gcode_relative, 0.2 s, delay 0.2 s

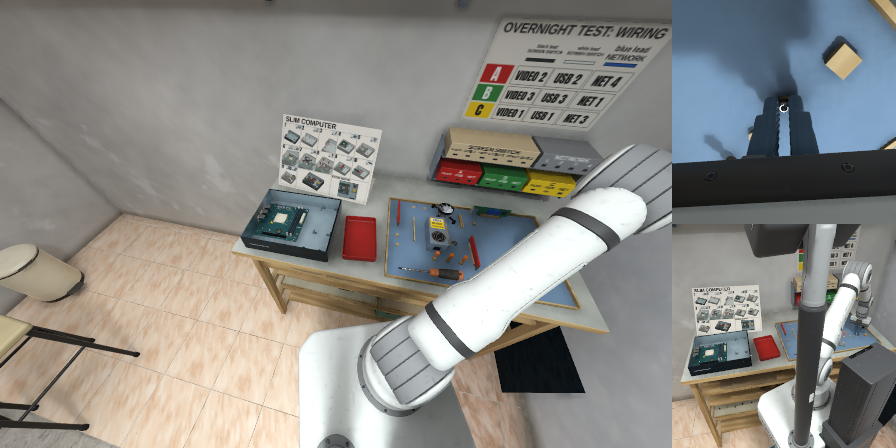R 288 -550 877, 0 1 -100, -90 -43 0, 8. Base. Camera 0 141 1536, 64 -8 -76, -12 -99 0

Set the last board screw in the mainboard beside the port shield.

G91 G1 X-0.9 Y0.0 Z15.6 A0.0 B0.0 C0.0 S0.4
